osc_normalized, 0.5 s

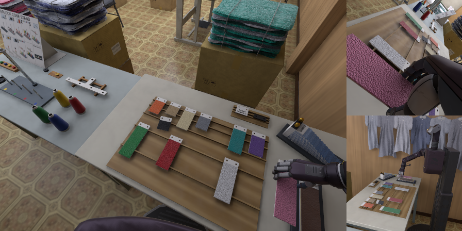R 339 -309 897, 1 0 -100, 19 98 0, 54, tips 13 6 105, 18 72 106, 4 73 106, -10 73 102, -24 69 92. Base. Head 15 54. Camera 120 16 1438, 56 16 -81, 26 -96 0

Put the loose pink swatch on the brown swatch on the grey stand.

[-0.039, -0.587, -0.028, 0.008, -0.003, 0.012, 0.04, 0.006, 0.005, 0.004, 0.000, 0.000, 0.000, 0.000, 0.000, 0.000, -0.008, -0.002, 0.000, 0.000, 0.000, 0.000, 0.000, 0.000, 0.000, 0.000, 0.000]
